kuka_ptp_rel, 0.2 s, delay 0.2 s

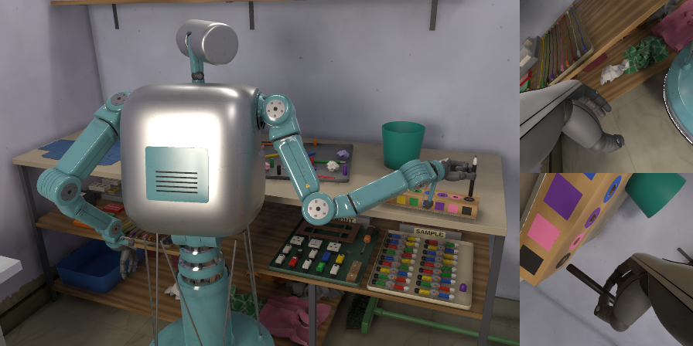R joints -12 20 87 98 74 -36 -127, 161 -815 893, 5 -100 -8, 100 5 0, 0, tips 18 35 106, 19 55 108, 7 45 63. L joints -44 24 -2 104 5 -23 20, 111 323 479, -26 0 -97, -97 0 26, 46, tips 15 -16 124, 21 -77 125, 4 -77 125. Torso joints 185. Base. Camera -1249 -470 1456, 90 19 -38, 19 -98 -4

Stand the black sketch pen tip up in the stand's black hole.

R: PTP_REL {A1 0.09, A2 -0.16, A3 -0.19, A4 -0.46, A5 0.64, A6 0.31, A7 -0.94}
R: GRIP(0.1)
